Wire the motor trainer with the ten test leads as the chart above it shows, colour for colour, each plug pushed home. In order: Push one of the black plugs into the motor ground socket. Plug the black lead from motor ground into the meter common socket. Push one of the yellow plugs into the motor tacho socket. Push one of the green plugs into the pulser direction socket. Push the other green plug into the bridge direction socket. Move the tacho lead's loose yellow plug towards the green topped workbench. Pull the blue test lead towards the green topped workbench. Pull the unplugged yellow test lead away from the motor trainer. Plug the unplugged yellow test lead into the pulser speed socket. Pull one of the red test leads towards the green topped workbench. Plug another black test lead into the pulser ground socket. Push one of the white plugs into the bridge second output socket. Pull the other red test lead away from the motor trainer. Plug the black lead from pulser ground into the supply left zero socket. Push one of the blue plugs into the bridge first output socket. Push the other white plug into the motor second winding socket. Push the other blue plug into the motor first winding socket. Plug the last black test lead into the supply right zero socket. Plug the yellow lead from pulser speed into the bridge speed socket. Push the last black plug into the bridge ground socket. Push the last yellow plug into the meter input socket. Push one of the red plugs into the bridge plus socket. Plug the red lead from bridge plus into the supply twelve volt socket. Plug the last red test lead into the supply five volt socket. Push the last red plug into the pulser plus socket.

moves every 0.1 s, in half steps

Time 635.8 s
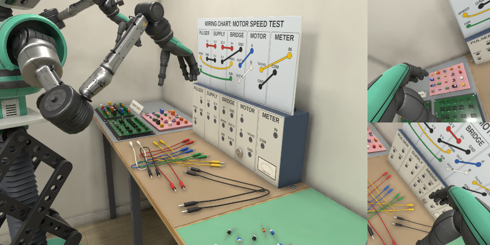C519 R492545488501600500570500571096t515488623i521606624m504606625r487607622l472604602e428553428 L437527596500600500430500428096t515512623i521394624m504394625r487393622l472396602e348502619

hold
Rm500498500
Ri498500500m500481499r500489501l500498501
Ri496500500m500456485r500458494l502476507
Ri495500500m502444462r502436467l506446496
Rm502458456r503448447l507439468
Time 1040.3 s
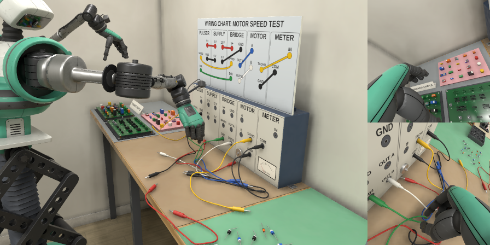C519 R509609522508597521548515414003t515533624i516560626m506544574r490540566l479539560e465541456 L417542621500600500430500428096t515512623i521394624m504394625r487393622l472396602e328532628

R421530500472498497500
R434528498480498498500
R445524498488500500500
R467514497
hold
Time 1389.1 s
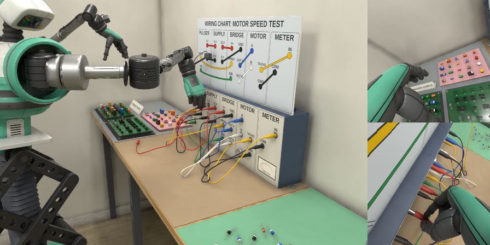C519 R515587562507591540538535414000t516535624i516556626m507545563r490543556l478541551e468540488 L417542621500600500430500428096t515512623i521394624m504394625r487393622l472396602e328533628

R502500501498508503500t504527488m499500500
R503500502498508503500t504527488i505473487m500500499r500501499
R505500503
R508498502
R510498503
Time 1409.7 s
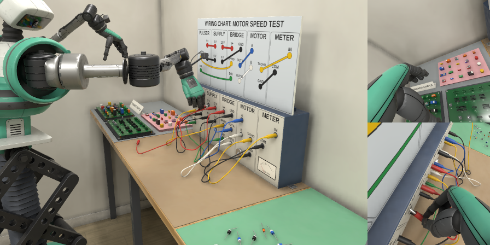C519 R516588563515589543539535415000t515541624i517553625m507544568r490542560l479540554e468538486 L417542621500600500430500428096t515512623i521394624m504394625r487393622l472396602e328533628

Ri500497499
Rr500499500
R502500501t500499500i500501500m500500502r500499501l500500501
Rt500492500i499507500r500498503l500500502
Rt500488501i499511501m500501503r500498504
Rt500488501i498512501m500500502l500500502
Rt500493500i499507500m500500502r500500502l500500502
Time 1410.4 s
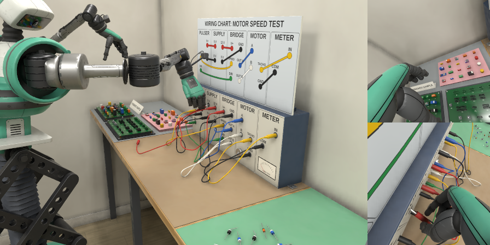C519 R516588563515589543539535415005t515532624i516561626m507545571r490539564l479540557e468538486 L417542621500600500430500428096t515512623i521394624m504394625r487393622l472396602e328533628

Rt500498500m500500502
Rr500501501
Rm500500501l500499501
Rm500499501
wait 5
R499500502t500501500i500498500
R501504503t500504499i500497499
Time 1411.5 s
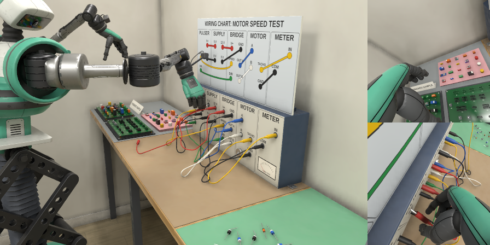C519 R516588563515589543539535415011t515529624i515565625m507544574r490540566l478539559e468538486 L417542621500600500430500428096t515512623i521394624m504394625r487393622l472396602e328533628

R501504503t500501500i500499500
R499504502t500503499i500498499
Rt500505499i500496499m500500497r500500497l501500498
hold
Rm500500497r500500497l501500497
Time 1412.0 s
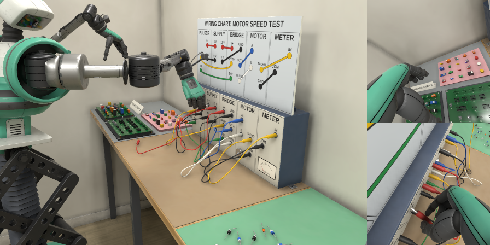C519 R516589563515589543539535415002t515535623i516560624m507544571r491540563l479539557e468539486 L417542621500600500430500428096t515512623i521394624m504394625r487393622l472396602e328533628

Rt500496501i500503501m499500503r500500502l500500502
Rm499500502l500500502
Rm500500502
Rm500500501l500500501
hold
R501498498t500499500
hold
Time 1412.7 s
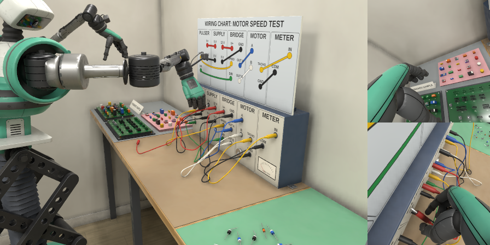C519 R516589563515589543539535415008t515530624i516563625m506543574r491540566l479539559e468539486 L417542621500600500430500428096t515512623i521394624m504394625r487393622l472396602e328533628

R500498500
hold
Rt500504500i500497500
hold
Rt500504500
Rt500504500i500497500
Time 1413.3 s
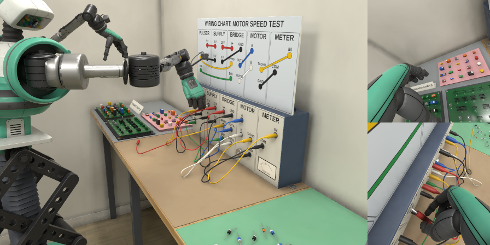C519 R516589563515589543539535415004t515533624i516561625m506543574r491540566l479539560e468539486 L417542621500600500430500428096t515512623i521394624m504394625r487393622l472396602e328533628

Rt500504500i500497500
Rt500504500i500497500
Rt500504500i500496500
Rt499504500
Rt500504500i501496500
